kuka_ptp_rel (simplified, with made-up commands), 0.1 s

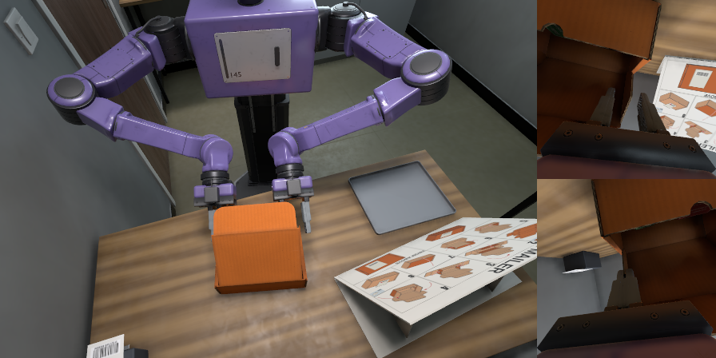R joints 92 41 66 120 -143 -86 132, 572 -109 971, 90 1 -44, 0 100 3, 2. L joints 96 31 62 118 -134 -96 143, 564 82 970, 90 5 -44, -8 100 -3, 40. Torso joints 772. Base. Camera 839 37 1579, -57 -2 -82, 3 100 -5

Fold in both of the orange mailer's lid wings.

R: GRIP(0.2)
L: PTP_REL {A1 -0.16, A2 -0.26, A3 0.19, A4 -0.24, A5 0.44, A6 -0.58, A7 0.34}
L: GRIP(70.2)
